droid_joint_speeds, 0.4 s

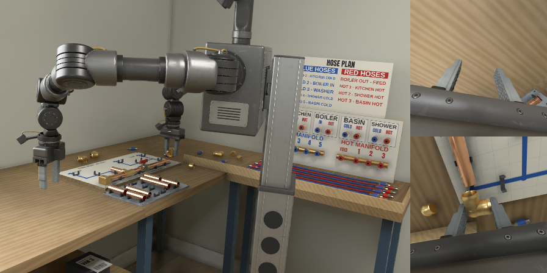R joints 87 64 -119 112 -61 -12 -116, 393 -440 44, -1 0 -100, 94 -33 -1, 41. L joints 92 29 -115 81 -66 5 -36, 580 278 92, 0 0 -100, 2 -100 0, 60. Torso joints 777. Base. Camera -145 1444 542, 20 -96 -20, -97 -21 7

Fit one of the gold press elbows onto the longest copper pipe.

[-0.14, -0.06, -0.01, -0.11, 0.13, -0.05, -0.06, 0.72, 0.00, 0.00, 0.00, 0.01, 0.00, 0.00, 0.00, 0.45, 0.000, 0.000, 0.000, 0.000]
